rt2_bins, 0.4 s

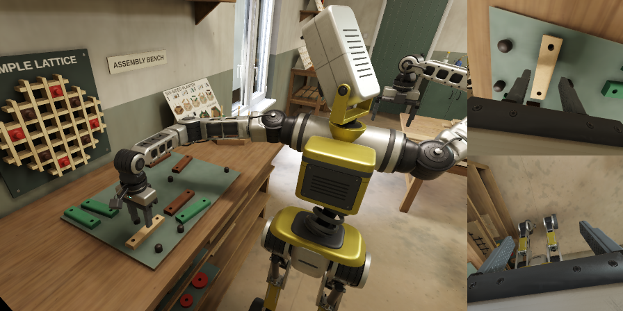R 378 -142 295, 0 0 -100, 0 -100 0, 110. L -338 485 76, 1 0 -100, -2 100 0, 48. Base. Camera -719 -10 632, 78 39 -49, 46 -89 3

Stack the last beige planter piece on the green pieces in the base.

0 128 128 128 128 128 128 0 127 128 97 128 128 128 144 128 128 128
